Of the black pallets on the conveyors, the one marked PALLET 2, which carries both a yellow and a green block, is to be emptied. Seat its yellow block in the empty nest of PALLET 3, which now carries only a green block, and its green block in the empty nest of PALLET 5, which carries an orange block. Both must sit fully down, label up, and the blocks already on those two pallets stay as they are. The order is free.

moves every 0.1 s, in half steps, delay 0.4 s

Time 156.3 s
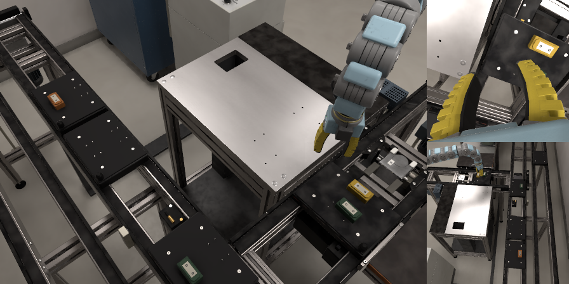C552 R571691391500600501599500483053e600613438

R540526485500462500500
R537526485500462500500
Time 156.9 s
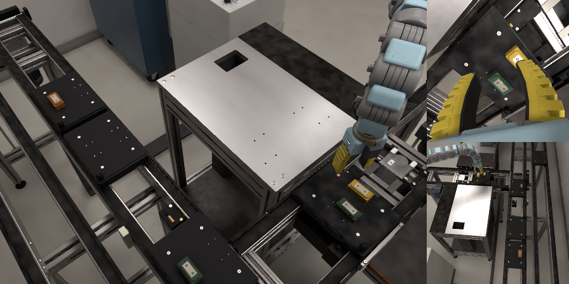C552 R584700385500600500597500526053e607618435

R527518491500464500500e519462473
R515508494498472501500e514474480
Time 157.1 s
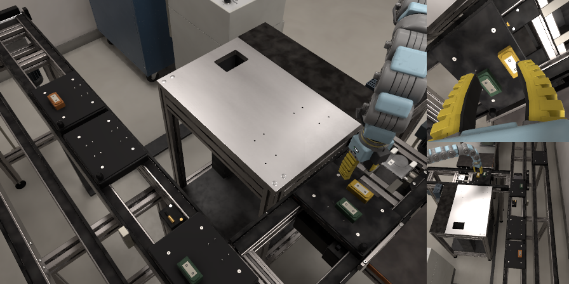C552 R589703383500600500592500539053e610619433

R511504498500486500500
hold
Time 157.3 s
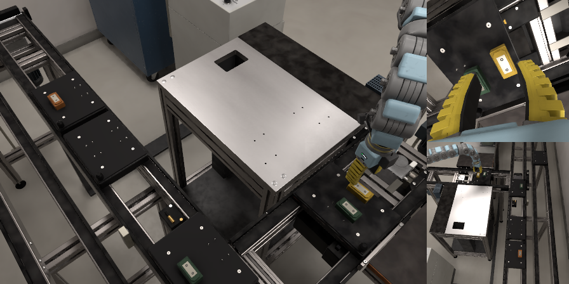C552 R593706382500600501586499551053e612621432

R500500500
hold
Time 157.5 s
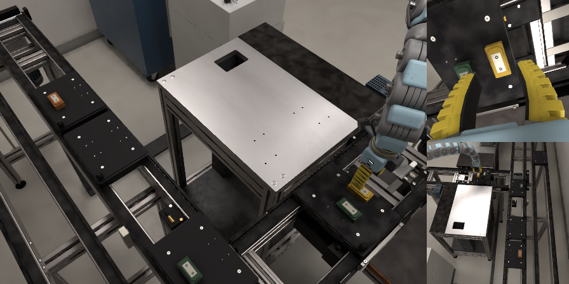C552 R595708381500600500579500562053e614617428

hold
R499518498
